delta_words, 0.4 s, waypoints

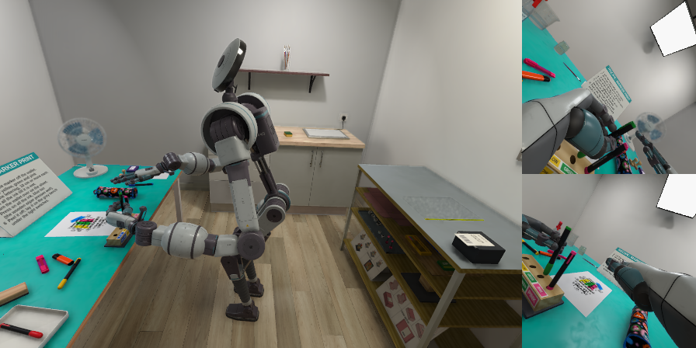R -658 707 1232, -40 89 -23, -81 -46 -37, 36, tips 73 128 92, 38 178 119, 6 189 126. L -632 668 1022, -34 1 94, 94 0 34, 7, tips 21 -43 153, 33 -71 154, 9 -71 154. Base. Camera 810, 2 42 91, 100 -5 0

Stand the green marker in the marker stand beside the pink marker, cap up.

R right 0 close 1t499500500i500500500 L right 3 down 2 near 3 tipright 1 close 7t501490497i499504499m499503499 B500500500
